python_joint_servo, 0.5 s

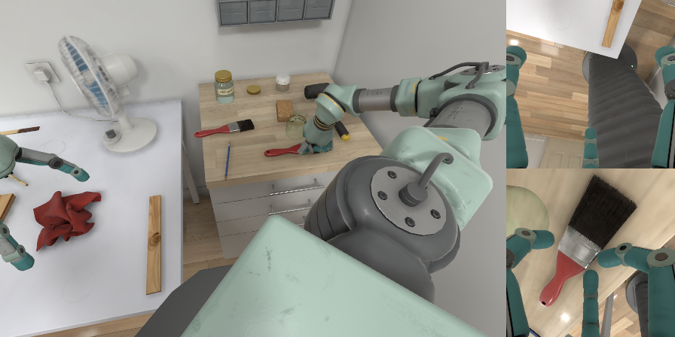R joints 101 107 -129 99 -128 59 32, 256 -673 29, 20 -20 -96, -69 67 -29, 41, tips 0 -52 143, 15 9 132, -15 9 132. L joints 104 8 -86 92 -116 117 -44, 451 -41 306, 0 0 -100, 0 -100 0, 142, tips 0 82 147, 71 -41 147, -71 -41 147. Torso joints 468. Camera 69 -68 630, 37 -54 -76, -82 -57 0
right.servo_j([1.756, 1.860, -2.243, 1.728, -2.236, 1.030, 0.552])
right.gripper.move(0.041)
right.move_thumb(0.000, -0.052, 0.143)
right.move_index(0.015, 0.009, 0.132)
right.move_middle(-0.015, 0.009, 0.132)
left.servo_j([1.807, 0.133, -1.498, 1.601, -2.019, 2.046, -0.767])
left.gripper.move(0.142)
left.move_thumb(0.000, 0.082, 0.147)
left.move_index(0.071, -0.041, 0.147)
left.move_middle(-0.071, -0.041, 0.147)
torso.move(0.468)

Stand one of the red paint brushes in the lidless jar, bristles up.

right.servo_j([1.703, 1.835, -2.256, 1.713, -2.212, 0.950, 0.623])
right.gripper.move(0.040)
right.move_thumb(0.000, -0.050, 0.142)
right.move_index(0.015, 0.009, 0.133)
left.servo_j([1.810, 0.133, -1.497, 1.598, -2.017, 2.048, -0.769])
torso.move(0.466)
